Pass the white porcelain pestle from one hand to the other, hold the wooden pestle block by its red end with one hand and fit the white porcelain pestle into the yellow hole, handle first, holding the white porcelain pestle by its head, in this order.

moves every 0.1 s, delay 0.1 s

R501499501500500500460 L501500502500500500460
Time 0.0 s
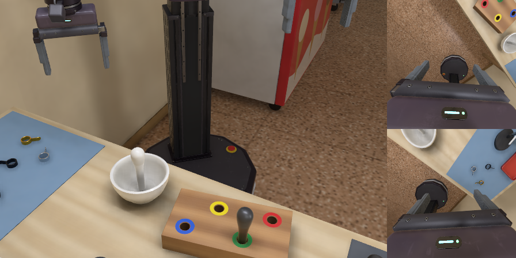C538 R437602431500600500403500476110e394514490 L557576424500600500403500476110e578501498

R501499501499499500460 L499502501499501500460
R501498501498498500460e503496500 L495505500498502501460
R502497500497496499500e504492503 L488511499495504502500
R504495498496493498500 L481518496491507502500
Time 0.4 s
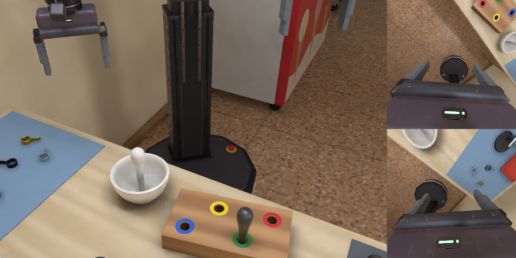C538 R437601430501600497404500472092e394512491 L553580423499600495402498481090e581502498

R506495497494490498460 L475523494489510503460
R506495496493489498470 L469526492487512504460e519520492
R506495495492489497500 L466528491486512504467
R506495495492490497500 L466528491486512504500
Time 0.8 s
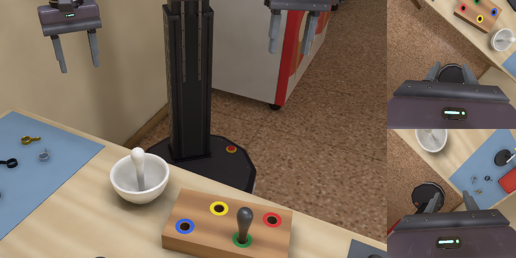C538 R440600428506599488409500458055e391514494 L541590419492597479400491497040e588509496

R506496496493490497500 L466527491486512505500
R506496496493490497500 L466527491485512505500
R506496496493491497500 L466527491485512504500
R506496496494491497500 L465526491485512504500e496518488
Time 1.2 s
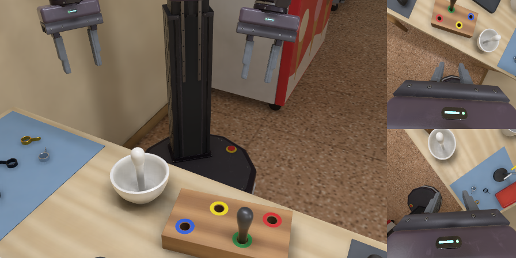C538 R442598425514597478417499444055e387518498 L523604414479589459403487520035e591518492

R506497496494492496500 L465526491485512504500e494518488
R506498496494492496500 L465525490485512504500e493523486
R506499497494493496500 L464524490485512504500e492524486
R506499497494493496500 L465524490485512504500e489525486
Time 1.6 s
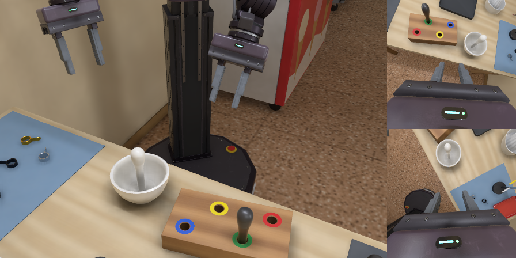C538 R445598423523593472425498434055e383525500 L507615409466577446409488540035e587526486

R506498496494494496500 L465524490485512505500e487527486
R505499497494494496500 L465524490484512504500e485530486
R505500497495494496500 L465523490484512504500e483531487
R505500497495495496500e495515502 L465522490484512504500e484540490
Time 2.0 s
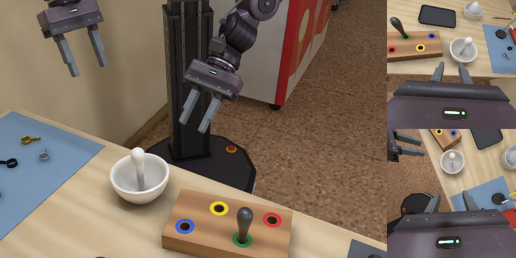C538 R447598421531589467431497428055e379534502 L491626404451561437419493558035e581538480

R504500497496496496500 L469519491486510504500e486542491
R504500498496497496500 L474516493488508504500
R503500500 L481511495491506502500e489530497
R502500502499499499500 L489507498494504501500e494522499
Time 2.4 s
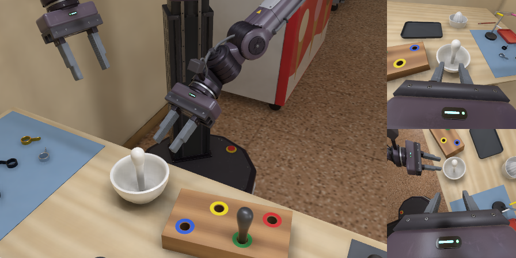C538 R448598419536586464433497425055e378541503 L481632401442549435425499566035e576553478

R501500503 L497502499e498513500
L500500501499501500500
L501499501
hold
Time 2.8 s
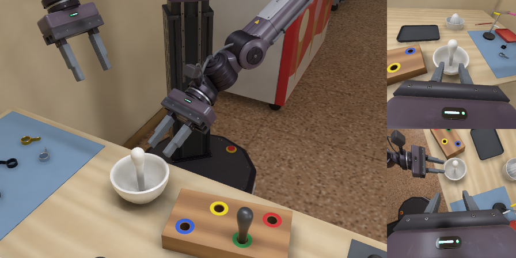C538 R449598419537586464434497425055e378542503 L480633401441547435426500567035e576556478

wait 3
L501499502
L501498503
hold
L501499501
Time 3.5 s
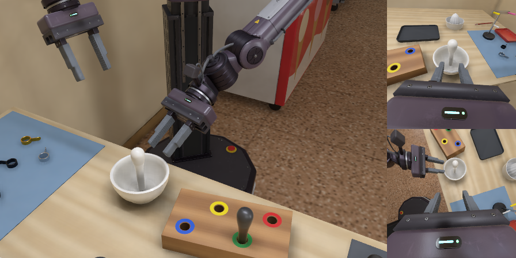C538 R449598419537586464434497425055e378542503 L480632401441547435426500567035e576556478

hold
hold
L498501499
L494504494
L487509486
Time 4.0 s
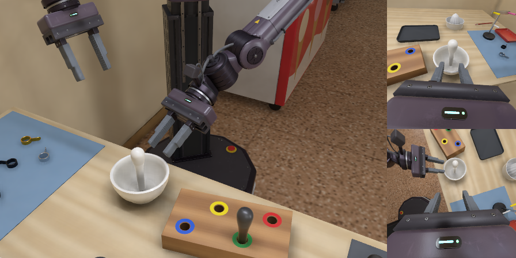C538 R449598419537586464434497425055e378542503 L479633399441547435426500567035e574558478

L481514479
L480515478
L483513481
L489508488
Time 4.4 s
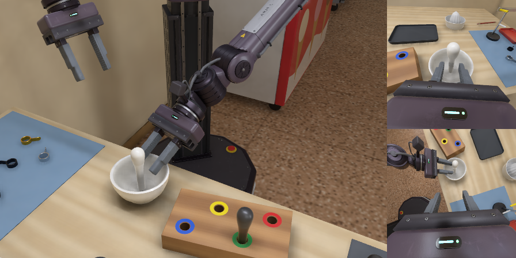C538 R448599419537586464434497425055e378542503 L471639391441548435426500568035e561567477

L495503495
L499500499
hold
hold
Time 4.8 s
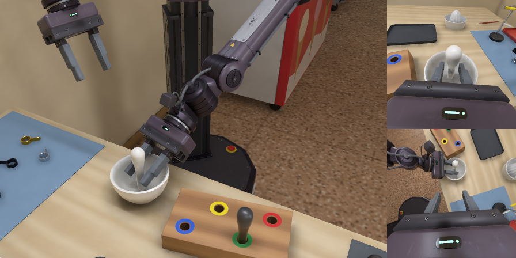C538 R449598419537586464434497425055e378542503 L469641388441547435426500567035e558569478

L501499501500500500464
hold
hold
hold
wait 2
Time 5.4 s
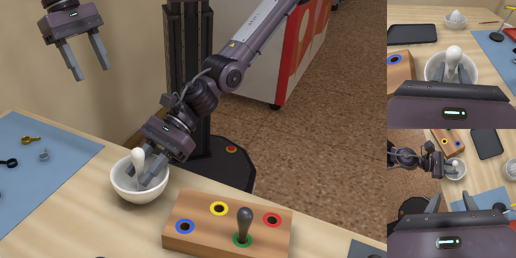C538 R449598419537586464434497425055e378542503 L469641388441548435426500567016e558569478

hold
hold
R500499502 L501496501
R501499501499499499500e499501501 L501490501
R502500501498498498500e499503502 L500481502
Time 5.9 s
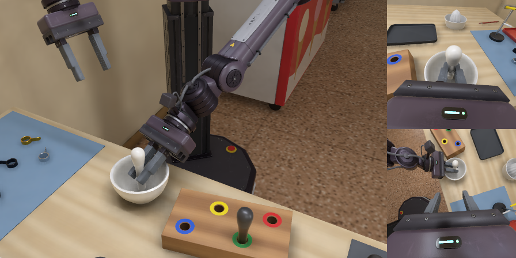C538 R449598419537586464434497425055e377542503 L469641388441548435426500567015e559568478

R503501500497498496500 L500468503
R504502499496498495500e499501506 L498460507500502500500
R505502498496497495500e499498505 L490462517500507500500
R505503498496497495500e500493505 L482470528500511500500
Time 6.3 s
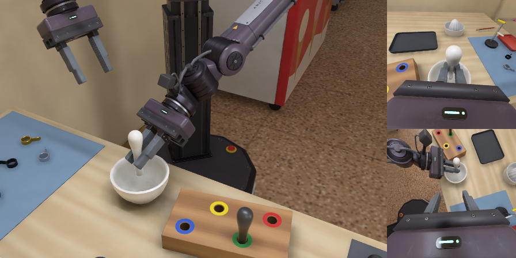C538 R450599418544582462437498423055e377541506 L468627390439548436428500569015e564557476

R504504497497498494500 L476484538500514500500
R504503497497499494500 L473496542500516501500
R503503498498499495500 L477503536500514501500
R502502499498499497500 L484505526500511500500
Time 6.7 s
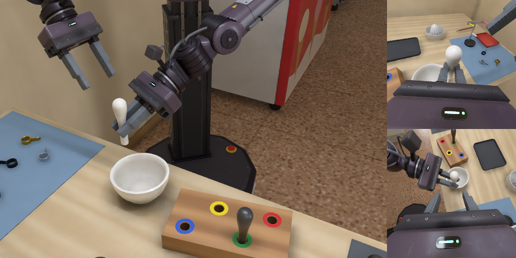C538 R452601416551576460439500421055e377538508 L457622406427547451444500583015e566555476

L493503513
L499500504
hold
R501499502
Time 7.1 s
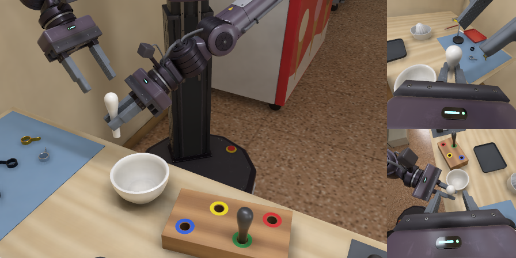C538 R452602415553574459439500421055e377538508 L454623410424548456450500587015e565555476

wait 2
R502499503
hold
R501498503
hold
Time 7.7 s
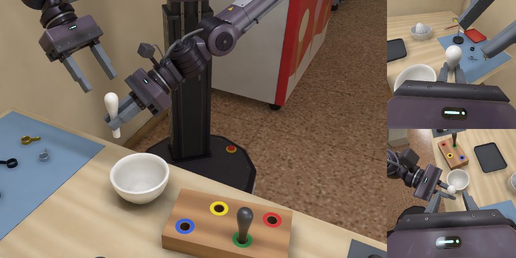C538 R452602416553574459439500421055e377537509 L454623410424548456450500587015e565555476

hold
R503503500
R506508497
R511514494
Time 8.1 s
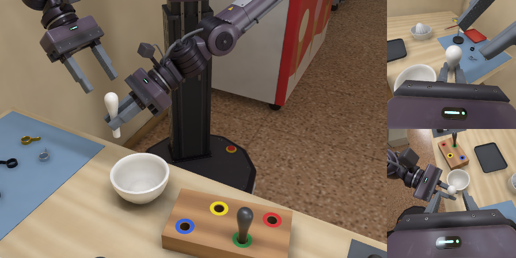C538 R454604415553574459439500421055e377540507 L454623410424548456450500587015e565555476

R515519492
R514518492
R511514494
R506506497
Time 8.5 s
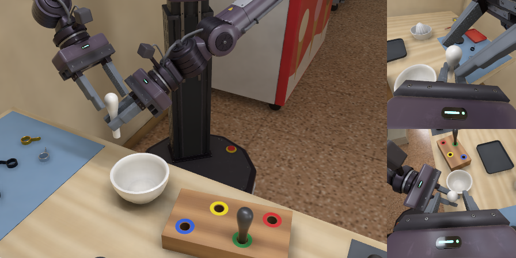C538 R460612411553574459439500421055e378556500 L454623410424548456450500587015e565555476

R503501501500500500500
hold
R500499502500500500460
R500499502500500500460
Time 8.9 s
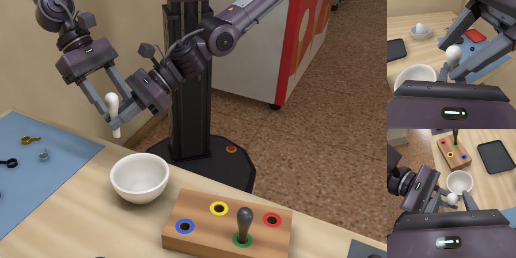C538 R460612411553574460439500421055e378557499 L454623410424548456450500587015e565555476

R500500501500500500460
R501500501500500500460
R501499502500500500463
R502498503
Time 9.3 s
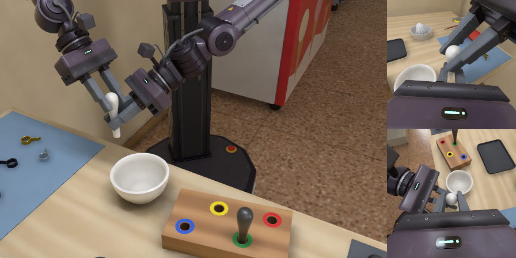C538 R460612410553575460439500421027e378557499 L454623410424548456450500587015e565555476

L500499501500500500521
hold
hold
hold
hold
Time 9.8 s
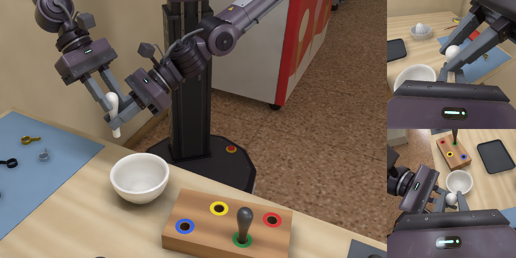C538 R460612411553575460439500421027e378557499 L454623410424547456450500587029e565555476

hold
L502499502
L506496504
L512493507499500500464
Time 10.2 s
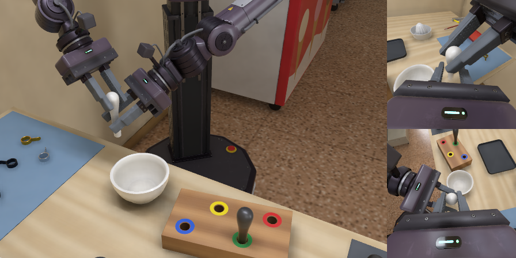C538 R460612411553575460439501420027e378557499 L454623411424548456450500587036e566555476

R502498501 L522488509500499500500e519487502
R504498499499501500500e502505496 L531486506501497500500e525483504
R509497494e507521489 L538490494501493499500e524488505
R515496490e513533481 L542496481502490498500e519494505
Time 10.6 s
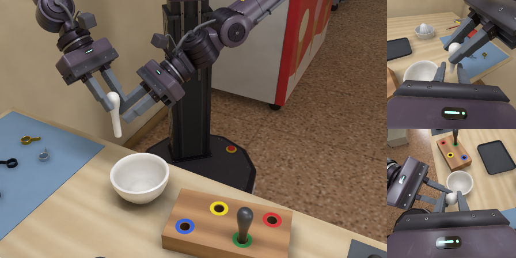C538 R462611409553574459439500421027e380561497 L467618412427549452445500584006e577549478

R520497486e518534475 L543500470503487498500e513497504
R523496483e522530472 L544503465504486497500e509499503
R525497482500501500500 L545505465504485497500e506501502
R528498482 L545506467503485498500e504503501
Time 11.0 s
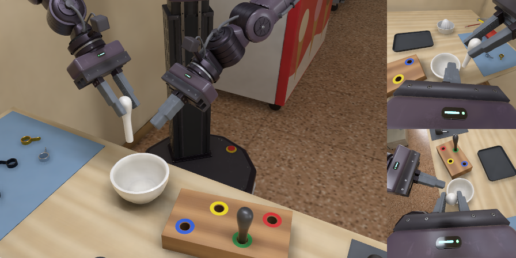C538 R470610402553574459439500421027e388574486 L484619399438553442431498572000e582548480

R530499481 L545508467503486497500e500503500
R531499478 L545508466503486497500e496505498
R533501476 L544510467503486498500e495508498
R534502475 L545512468503486498500
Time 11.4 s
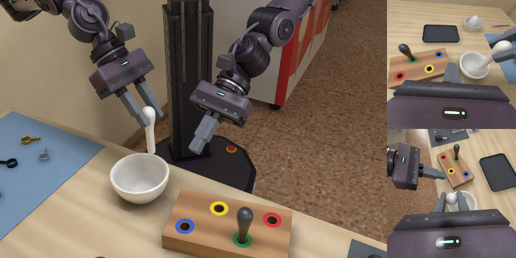C538 R483611393553574459438500421027e402580473 L503623383454558433417498556000e583549480

R537503473499501499500 L545513468503486497500
R538504472 L545513469503486497500
R539505471 L543514470503486498500
R539505471500501500500 L542515471503487498500e473518494
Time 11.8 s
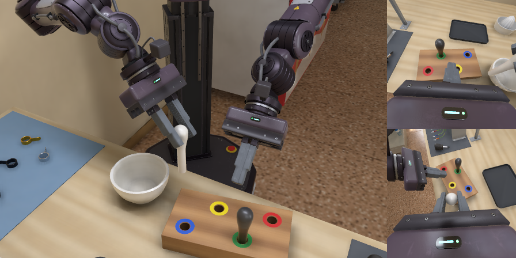C538 R499613380553574459438501422027e419581462 L523629368471563428407498537000e578556479

R534509476 L535517477502490498500
R525511482499501500500 L526517483501492498500
R513512491 L514517493
R504511498 L504511500
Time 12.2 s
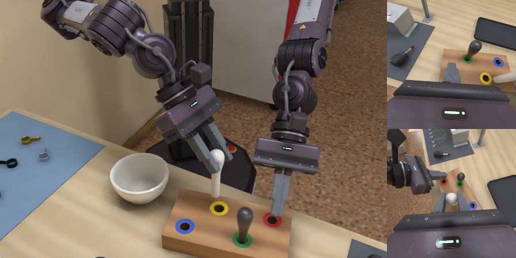C538 R513618369553574458437501422027e431580457 L537639358483567427403500523000e568563477

R500507501 L500506503
hold
L501500503
R501499502
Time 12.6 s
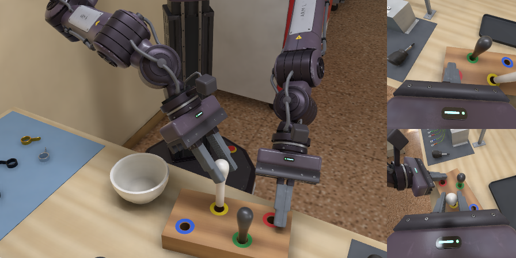C538 R513621369553574458437501422027e431581458 L537641358483566427403500523000e566565478

hold
hold
hold
hold
L501497504
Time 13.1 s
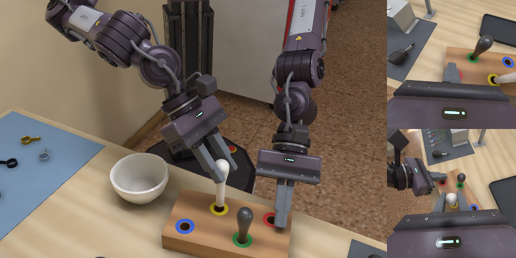C538 R513621369553574458437501422027e431581458 L537641358483566427403500523000e566565478

R500498501 L501497505
hold
R500498502
R500499502
hold
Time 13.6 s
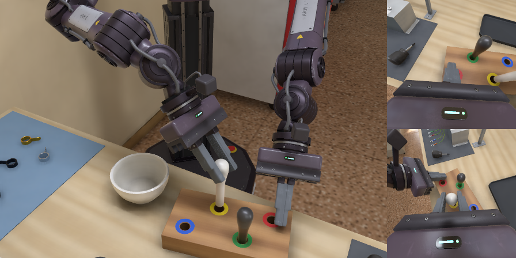C538 R513620369553574458437501422027e431581458 L537640358483566427403500523000e568565478

L500499504
L500502504
L501504503
L501505503
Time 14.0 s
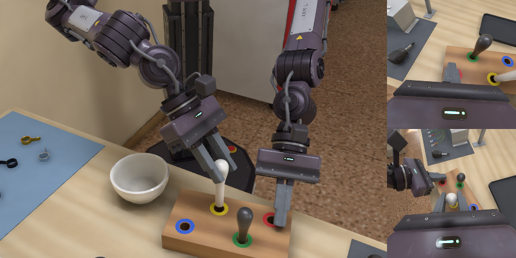C538 R513621369553574458437501422027e431581458 L537641358483566427403500523000e567566478

L501506503
hold
L501507505
hold
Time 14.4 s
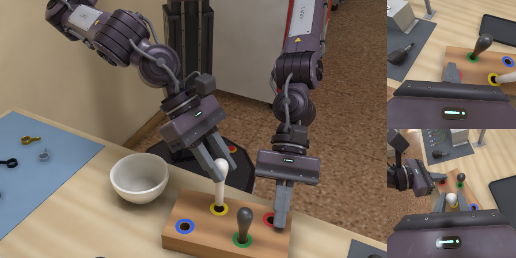C538 R513620369553574458437501422027e431581458 L537641358483565426403500523000e566567478

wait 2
R501500501
R500502500
R500504500
R500505501
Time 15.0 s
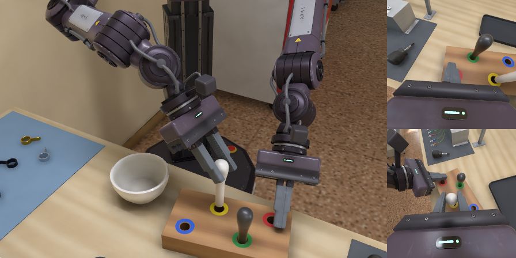C538 R513621369553574458437500422027e431581458 L537641358483565426403500523000e566567478

R501505501
R501505501
R501505501
R500505501
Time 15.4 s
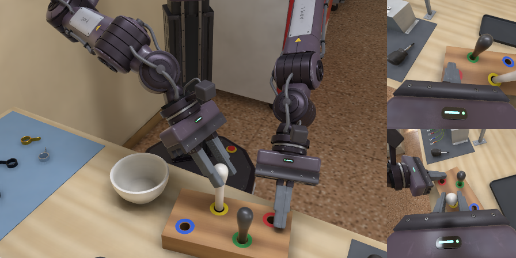C538 R513624369553574458437500422027e431582458 L537641358483565426403500523000e566567478

R500505501
R500505501
R501505501
R501505501
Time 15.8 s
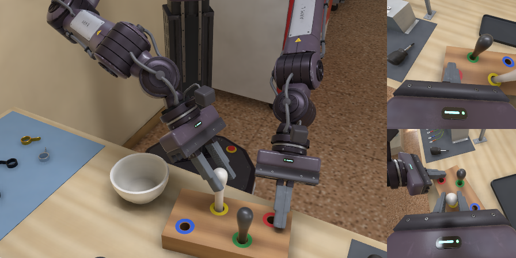C538 R513626369553573458437500422027e431583459 L537641358483565426403500523000e566567478

R501505501
R501504501
R500504501
R500505501
